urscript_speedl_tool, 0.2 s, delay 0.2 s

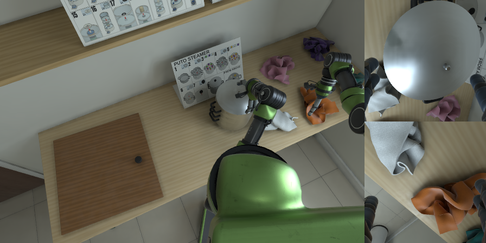R 614 951 564, 1 100 7, 21 -7 97, 126, tips 0 -75 146, 12 74 147, -12 74 147. L 256 860 535, -9 96 28, -29 -29 91, 124, tips 0 71 145, 12 -70 147, -12 -70 147. Base. Camera 1131, -4 90 43, 100 5 0

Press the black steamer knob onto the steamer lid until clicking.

speedl(in_tool([0.000, 0.000, 0.000, 0.00, 0.00, 0.00]), a=5) # right
rq_move(0) # right
set_thumb([0.000, 0.000, 0.000]) # right
set_index([0.000, 0.000, 0.000]) # right
set_middle([0.000, 0.000, 0.000]) # right
speedl(in_tool([0.217, -0.010, -0.002, 0.09, 0.02, -0.38]), a=5) # left
rq_move(79) # left
set_thumb([0.000, -0.045, 0.001]) # left
set_index([0.000, 0.043, 0.001]) # left
set_middle([0.000, 0.041, 0.001]) # left
set_base([0.000, 0.000, 0.00])
